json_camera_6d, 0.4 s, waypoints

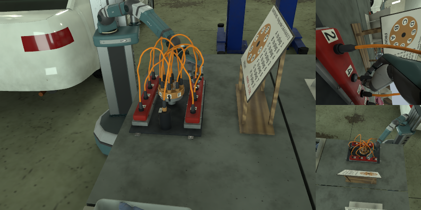R 195 -124 1444, 1 100 -9, 95 -3 -30, 2, tips 13 34 124, 16 59 125, 7 45 63. Base. Camera 1660, -7 -83 -55
{"arm": {"position": [0.195, -0.124, 1.444], "rotation": [0.297, 0.079, 0.952, 0.955, -0.033, -0.295], "gripper": 0.002, "thumb": [0.013, 0.034, 0.124], "index": [0.016, 0.059, 0.125], "middle": [0.007, 0.045, 0.063]}, "base": [0.000, 0.000, 0.000]}

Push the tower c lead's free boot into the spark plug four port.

{"arm": {"position": [0.195, -0.120, 1.448], "rotation": [0.293, 0.075, 0.953, 0.956, -0.026, -0.292], "gripper": 0.000, "thumb": [0.019, 0.065, 0.109], "index": [0.022, 0.027, 0.108], "middle": [0.007, 0.045, 0.063]}, "base": [0.000, 0.000, 0.000]}
